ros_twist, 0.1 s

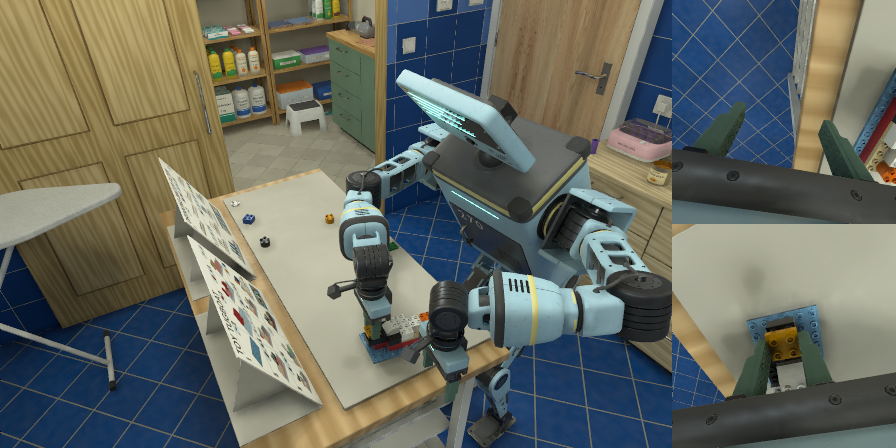R 561 77 921, -1 0 -100, -24 -97 0, 31. L 541 283 945, 1 0 -100, -24 -97 0, 79. Base. Camera 1001 691 1764, -41 -70 -58, -84 53 -5

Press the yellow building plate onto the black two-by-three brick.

right_twist: {linear: {x: 0.006, y: 0.002, z: -0.016}, angular: {x: 0.00, y: 0.00, z: 0.00}}
right_gripper: {position: 0.000}
left_twist: {linear: {x: 0.000, y: 0.000, z: 0.000}, angular: {x: 0.00, y: 0.00, z: 0.00}}
left_gripper: {position: 0.079}
cmd_vel: {linear: {x: 0.000, y: 0.000}, angular: {z: 0.00}}
